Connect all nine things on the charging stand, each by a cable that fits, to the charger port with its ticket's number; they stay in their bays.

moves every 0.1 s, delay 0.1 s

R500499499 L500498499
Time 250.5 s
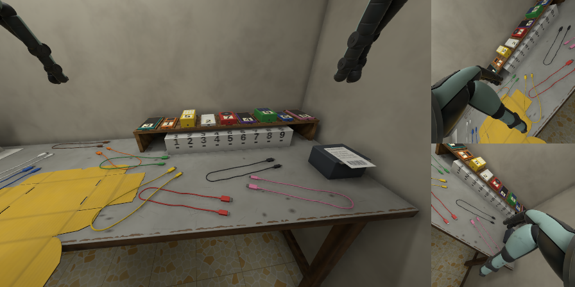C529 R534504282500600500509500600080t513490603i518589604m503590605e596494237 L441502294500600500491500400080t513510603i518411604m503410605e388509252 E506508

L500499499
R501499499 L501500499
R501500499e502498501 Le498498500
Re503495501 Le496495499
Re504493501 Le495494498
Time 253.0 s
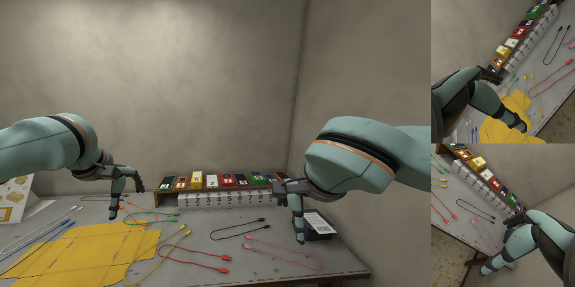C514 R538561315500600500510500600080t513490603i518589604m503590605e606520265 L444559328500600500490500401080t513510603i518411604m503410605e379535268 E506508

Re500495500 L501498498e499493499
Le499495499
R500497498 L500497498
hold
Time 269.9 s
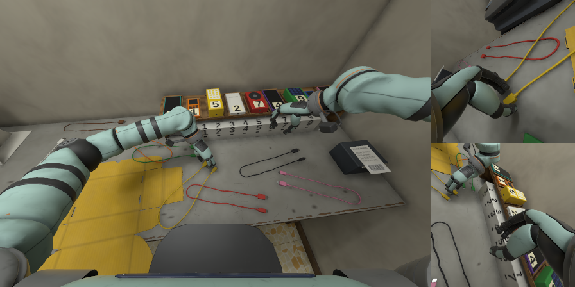C554 R551587328500600500428500569025t513520605i520559605m505558605e624532267 L488631320500600500420500560029t513482604i520440606m505440605e412580295 E500548

hold
L499502499m500499500
hold
Li501499500
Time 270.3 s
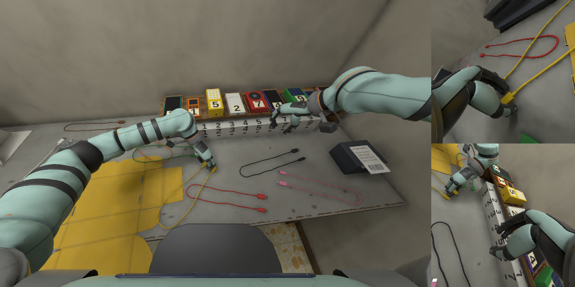C554 R551587328500600500428500569025t513520605i520559605m505558605e624532267 L488632320500600500420500560029t513482604i520440605m505440605e412581295 E500548

hold
L499501499t500501500i501498500
L499500499
L499499499
Li500499500
Lt499501501
hold
Lt500498500i500502500m500502500
Lt500495500i500504500m500505500
Lt500494500i500504500
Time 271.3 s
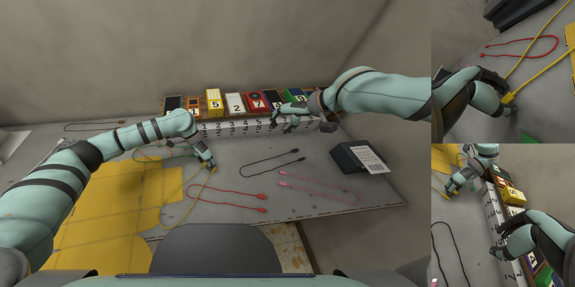C554 R551587328500600500428500569025t513520605i520559605m505558605e624532267 L488632320500600500420500560029t513482605i520440605m505440605e412580295 E500548

Li500505500m500505500
Lt500494499i500505500m500505500
Lt500494499i500505500m500505500
Lt500494499i500505500m500505500
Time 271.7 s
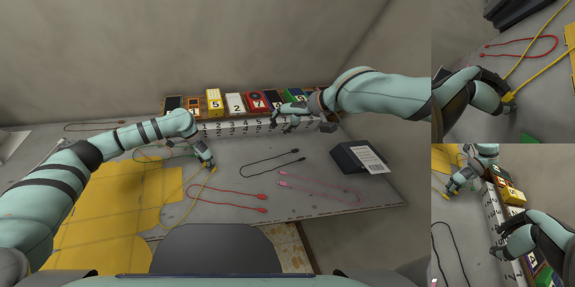C554 R551587328500600500428500569025t513520605i520559605m505558605e625532267 L488632320500600500420500560019t513477605i520446605m505446605e412580295 E500548

Lt500496500i500505500m500505500
Lt500501500i500505500m500500499
Lt500495499i499502499m500502499
Lt501486496i498505498m499506497
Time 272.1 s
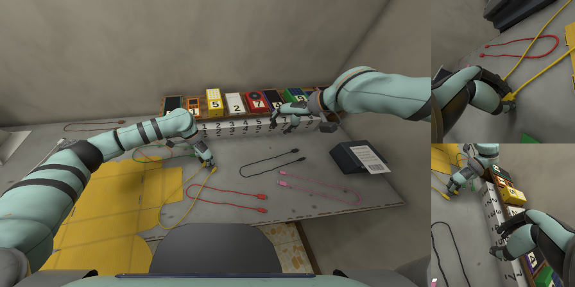C554 R551587328500600500428500569025t513520605i520559605m505558605e624532267 L488632320500600500420500560015t513477605i521450606m506449605e412580295 E500548

Lt502478492i498508496m499509496
Lt502478492i498509497m499509496
Lt502478492i498510497m500510496
hold
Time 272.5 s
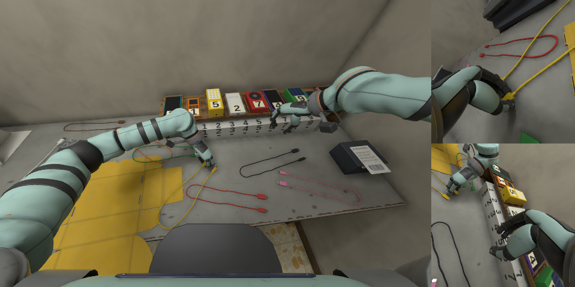C554 R551587328500600500428500569025t513520605i520559605m505558605e625532267 L488632320500600500420500560012t513474604i520449605m505450605e412580295 E500548

Lt502479492i499510496
hold
R498499499
R488502497500499499500 L499493499
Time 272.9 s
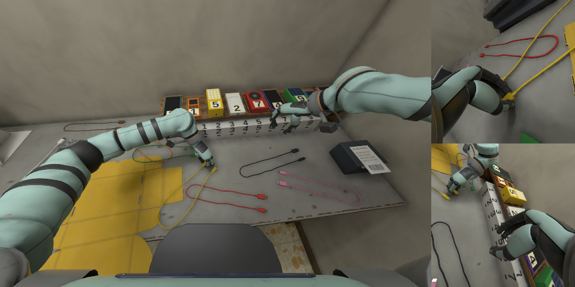C554 R551587328500600500428500569025t513520605i520559605m505558605e624532267 L488632320500600500420500560011t513474604i520450605m506450605e412580295 E500548

R477505494 L499487499
R467508492500498500500 L497481500
R459511490500497500500 L494478502
R456512489501497500500 L489480504
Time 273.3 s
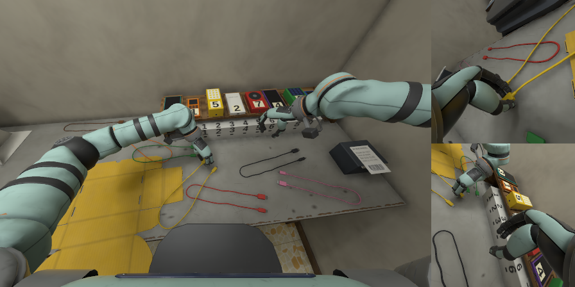C554 R540591326500600500426501567025t513520605i520559605m505558605e621534273 L487626320500600500420500560011t513474604i520450605m506450605e410578296 E500548

R457511490 L483484506
R457511490500498501500 L481487507
R457512489500497501500e470511531 L480489508
R458514489500497500500e467513530 L479491508
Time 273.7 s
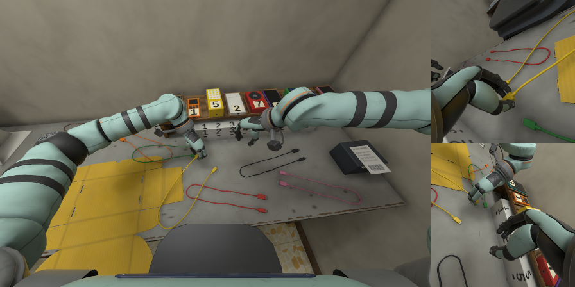C554 R521597321500600500424500565025t513520605i520559605m505558605e611539287 L480620323500600500420500560011t513474604i520450605m506450605e406573295 E500548

R460517490500497500500 L479492508
R465524492 L479492508
R471529493501498501500 L480492507
R479528494 L483493506
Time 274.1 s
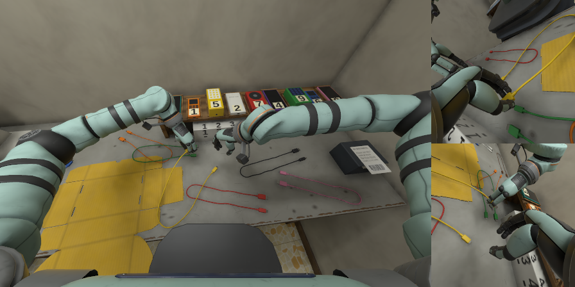C554 R504606318501600500422501562025t513520605i520559605m505558605e597547299 L471617327500600500420500560011t513474604i520450605m506450605e402570294 E500548

R487522495 L487494505
R494512496 L494496502
R499503498
hold
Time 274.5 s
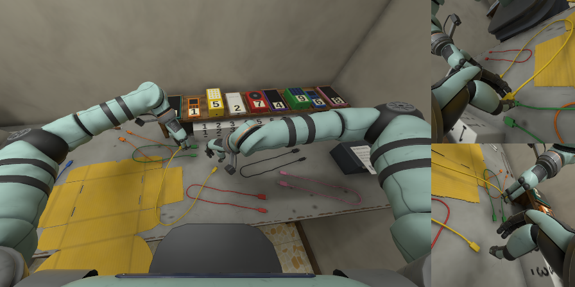C554 R499615316500600500421500561025t513520605i520559605m505558605e590556302 L466615329500600500420500560011t513474604i520450605m506450605e399568293 E500548

hold
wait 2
R501499500
L501498498
hold
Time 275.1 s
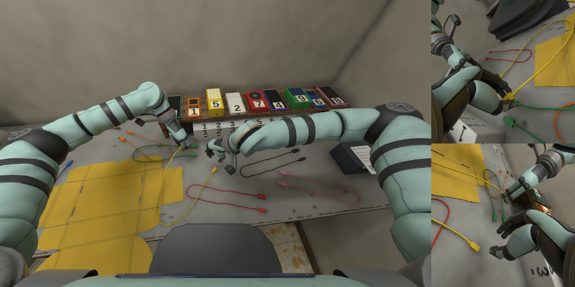C554 R499615316500600500421500561025t513520605i520559605m505558605e591556302 L466615329500600500420500560011t513474604i520450605m506450605e400568293 E500548

L501499499t503479492i498509497m498511495
hold
hold
hold
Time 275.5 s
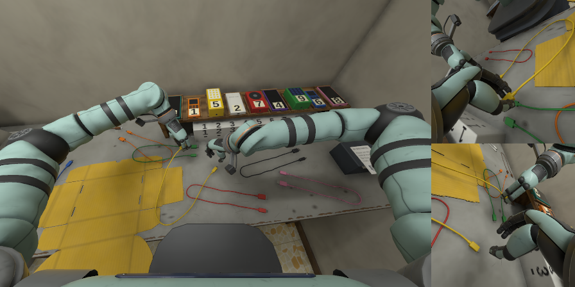C554 R499615316500600500421500561025t513520605i520559605m505558605e591556302 L466615329500600500420500560011t513474604i520449605m504450605e400568293 E500548

R499506496
R498514494
R497520493
R496522492500501500500
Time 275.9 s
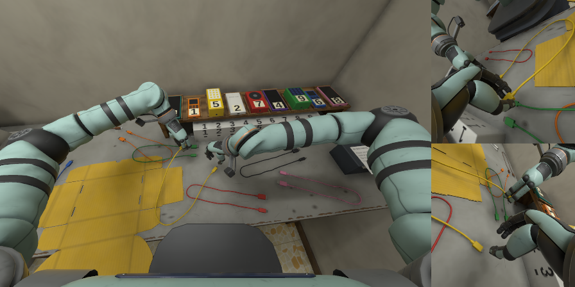C554 R499618315500600500421500561025t513520605i520559605m505558605e590559302 L466615329500600500420500560011t513474604i520449605m504450605e400568293 E500548

R497520493
R498517495
R499514496
R500511498
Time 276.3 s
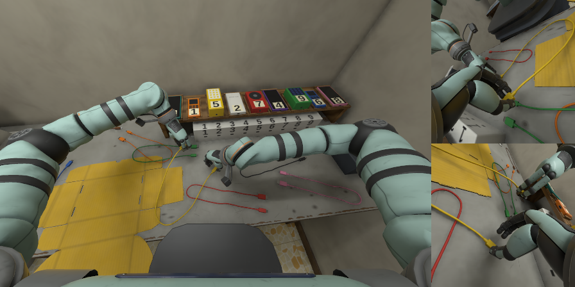C554 R497628313500600500421500562025t513520605i520559605m505558605e588567300 L466615329500600500420500560011t513474604i520449605m504450605e400568293 E500548

R500508499
R501506499
hold
Lt501479492i498511496m501510495
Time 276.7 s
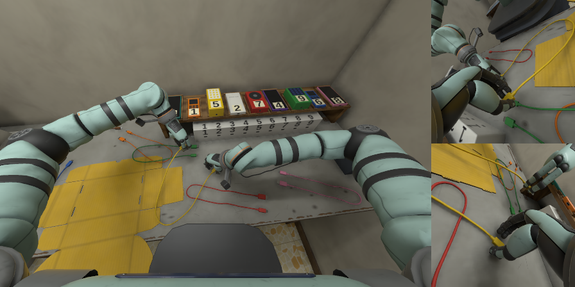C554 R497632313500600500421500562026t513520605i520559605m505558605e588571300 L466615329500600500420500560011t513474604i520449605m504450605e400568293 E500548

R500501499
hold
Rt500499500
R500500499
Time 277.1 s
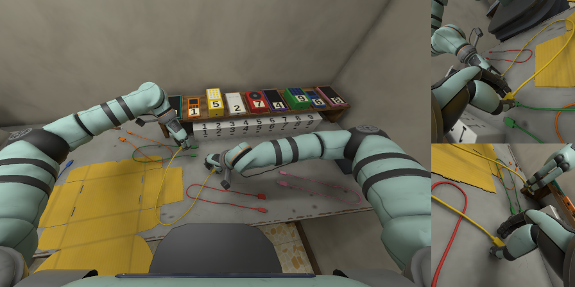C554 R497632313500600500421500562025t513520604i520559605m505558605e588571300 L466615329500600500420500560011t513474604i520450605m506450605e400568293 E500548

R500499499
hold
R501499499
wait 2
Rt500501500i500498500m500498500
Rt500504500i500495500m500495500
hold
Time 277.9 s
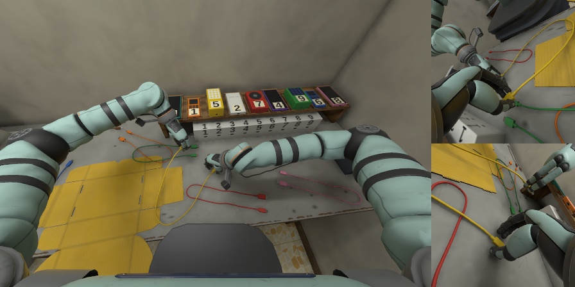C554 R497632313500600500421500562024t513520604i520558605m505558605e588571300 L466615329500600500420500560011t513474604i520450605m506450605e400568293 E500548

Rt500505500i500495500m500495500
Rt500505500i500495500m500495500
Ri500495500m500495500
Rt500505500i500495500m500495500
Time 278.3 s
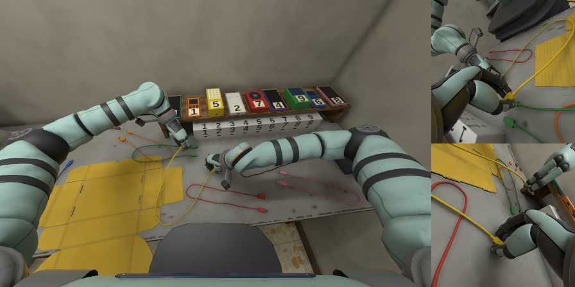C554 R497632313500600500421500562014t513525605i520551605m505551605e588571300 L466615329500600500420500560011t513474604i520450605m506450605e400568293 E500548

Rt500505500i500495500m500495500
Rt500501500i500494500
Rt500507498i500498499m500497498
Rt501513496i499496498m499495497
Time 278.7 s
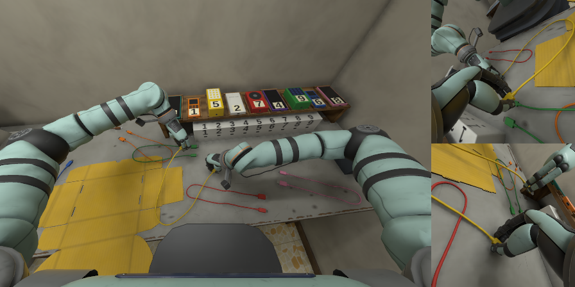C554 R497632313500600500421500562010t513525605i520547606m506547606e588571300 L466615329500600500420500560011t513474604i520450605m506450605e400568293 E500548

Rt502520493i498494496m499493496
Rt502518494i498493497
Rt502518494i498491497m500492496
hold
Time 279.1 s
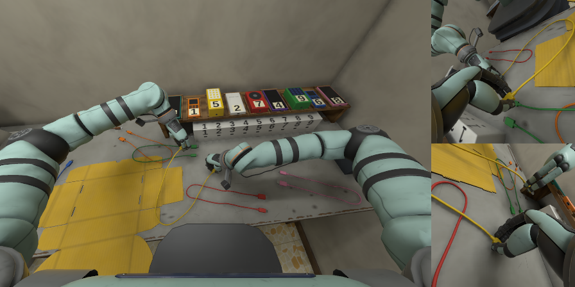C554 R497632313500600500421500562008t513527605i520548605m505548605e588571300 L466615329500600500420500560011t513474604i520450605m506450605e400568293 E500548

hold
hold
R500487499 L500488498500498500500e498491501
R501473499 L499477498500495500500
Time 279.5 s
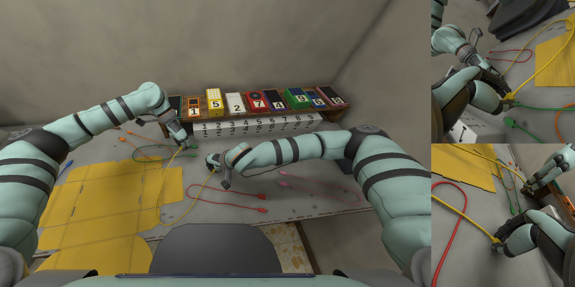C554 R497631312500600500421500562008t513527605i520547606m506547605e588571300 L466615329500600500420500559011t513474604i520450605m506450605e400568293 E500548

R504462499500498500500e505468506 L499468497500492500500
R507455499500494500500 L499463495500489500500
R510452500500491500500 L499460495500487500500
R512452501500490499500 L500460495500487499500
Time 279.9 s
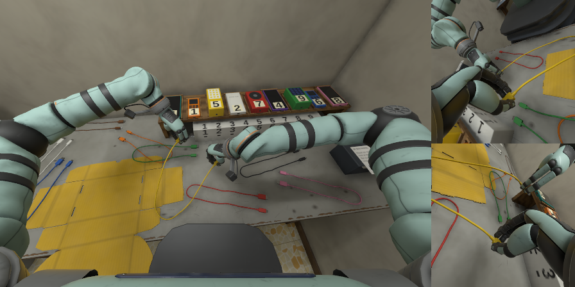C554 R499614313500600501418499557008t513527605i520548606m506547605e591558301 L466600328500600500412500547011t513474604i520450605m506450605e395560292 E500548

R513452502499489499500 L500462495500487499500t500480492i499510496
R514452502499488500500 L499464495499487500500
R515453502500488500500 L499469494499487500500
R517454502500487500500 L499473494500486500500t502479492i498508497
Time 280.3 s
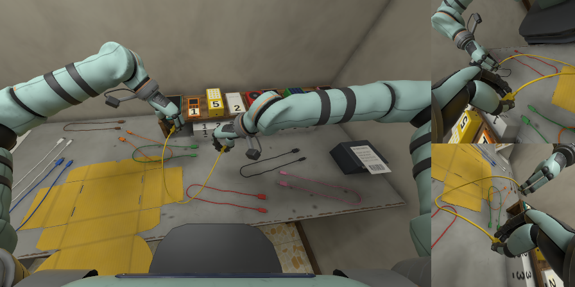C554 R505594314500600501409500542008t513527605i520548606m506547605e598540298 L465584326500600500404500528011t512474604i521451605m506450605e390550289 E500548

R523458504499486500500 L499477493500486500500
R531464505499484500500 L499481492500487500500
R538472506500483500500 L499484491500487500500
R541479507500484500500 L499486491500487500500
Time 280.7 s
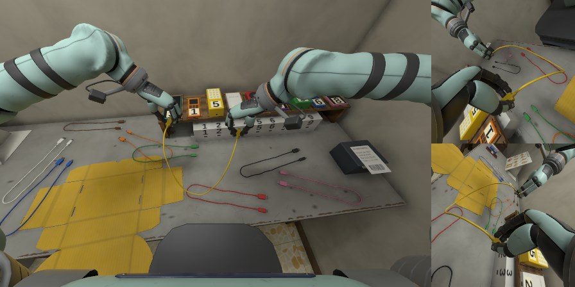C554 R519576317500600501402500517008t513527605i520548606m506547605e610530287 L465574322500600500400500505011t511474604i521450605m506450605e384542283 E500548

R536484507499486500500 L499489493500489500500
R527488505499489500500 L498491494499492499500
R515493502499494500500 L498494496
L499497498500499500500
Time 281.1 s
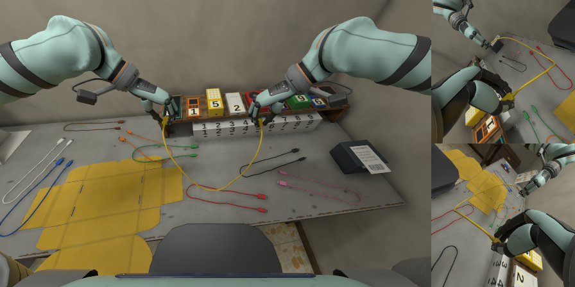C554 R530571319499600500400499502008t513527605i520548606m506547605e614531282 L464571320500600500400500492011t511474604i521450605m506450605e382539280 E500548

L500499499t504479492
hold
hold
hold
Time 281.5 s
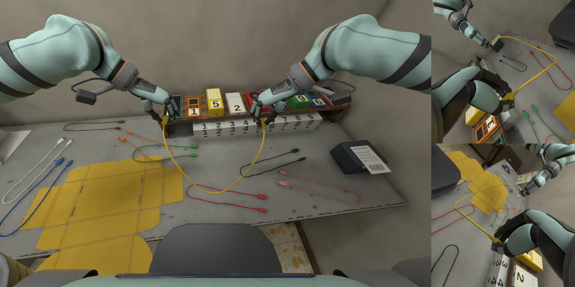C554 R531571319500600500400500501008t513527605i520548606m506547605e615531281 L464571320500600500400500492011t513474604i521450605m506450605e382539280 E500548

hold
hold
hold
hold
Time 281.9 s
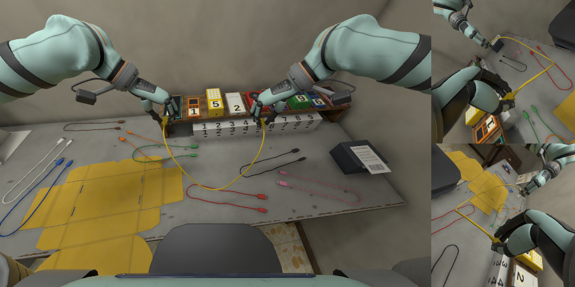C554 R531571319500600500400500501008t513527605i520548606m506547605e615531281 L464571320500600500400500492011t513474604i521450605m506450605e382539280 E500548

hold
hold
hold
hold
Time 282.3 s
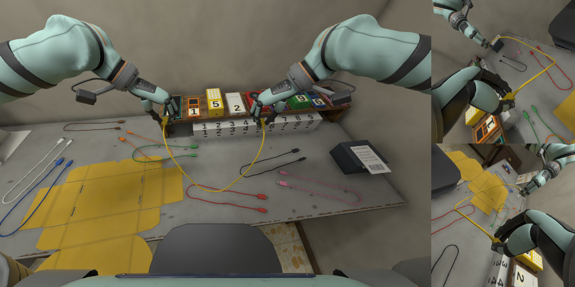C554 R531571319500600500400500501008t513527605i520548606m506547605e615531281 L464571320500600500400500492011t513474604i521450605m506450605e382539280 E500548

hold
hold
hold
hold
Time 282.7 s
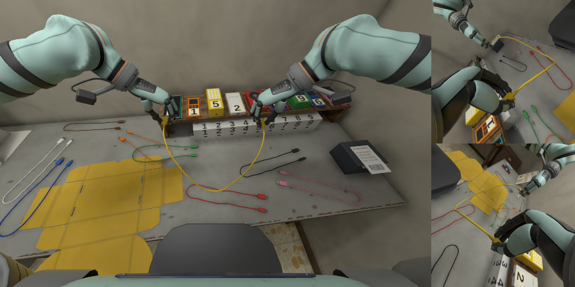C554 R531571319500600500400500501008t513527605i520548606m506547605e615531281 L464571320500600500400500492011t513474604i521450605m506450605e382539280 E500548

R503504498500503500500 L510507501
R505510496500506500500 L522517503500499500500
R507512495500507500500 L531526505
R507512495500507500500 L537531507501499500500
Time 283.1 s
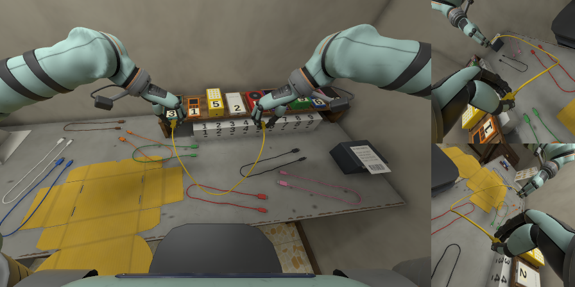C554 R532574318500600500400500507008t513527605i520548606m506547605e617532280 L470576322500600500400500491011t513474604i521450605m506450605e385541283 E500548

R506512494500506500500 L539533507501498500500e527518524
R506512494500506500500 L539533507
R505512494500507500500 L539533506501499499500
R505512495500507500500 L539534506501498499500
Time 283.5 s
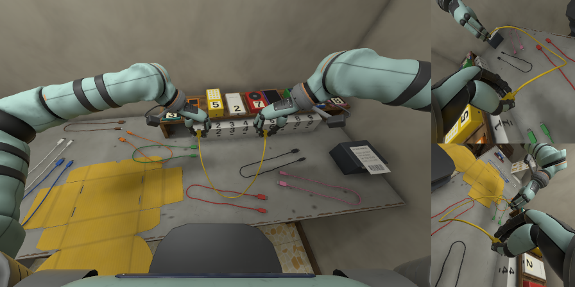C554 R535582316500600500402500519008t513527605i520548606m506547605e620534275 L490594326500600499401500489011t513474604i521450605m506450605e400553296 E500548

R505511495501507500500 L537536506
R506511495500507500500 L533537506t504479492m498511495
R506512495500506499500 L526532505
R505511495500506499500 L519525503
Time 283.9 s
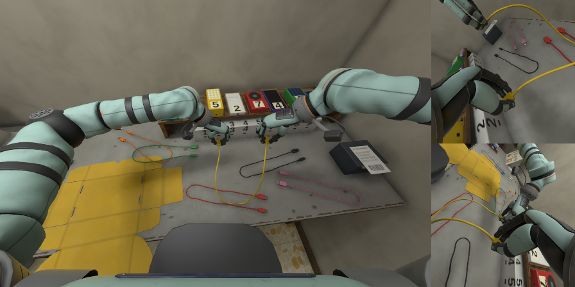C554 R538587315500600500404500528008t513527605i520548606m506547605e622534272 L503609329500600499401500488011t513474604i521450605m505450605e411561301 E500548

R502506496500504500500 L509514501
L502503499
hold
hold
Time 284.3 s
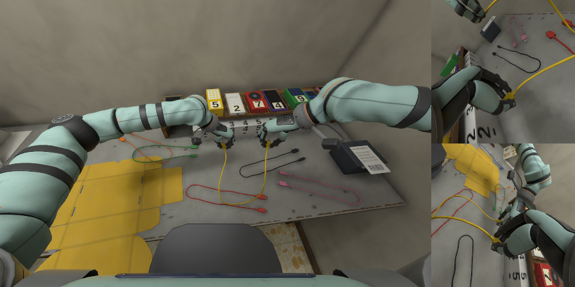C554 R539589314500600500405500532008t513527605i520548606m506547605e623535271 L507614330500600500401500488011t514474604i521449605m504451605e416566302 E500548

hold
Lt501479493i498510497m500509496
R498498499 L498499499
hold
hold
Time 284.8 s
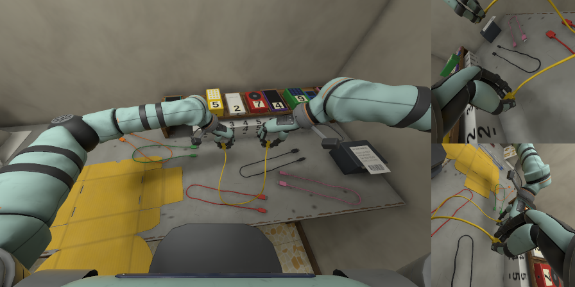C554 R538589314500600500405500532008t513527605i520548606m506547605e623535271 L507614330500600500401500488011t514474604i521449605m505450605e415566302 E500548

L499498499
hold
hold
L497503506500502500500
L495508513500505500500t500479492
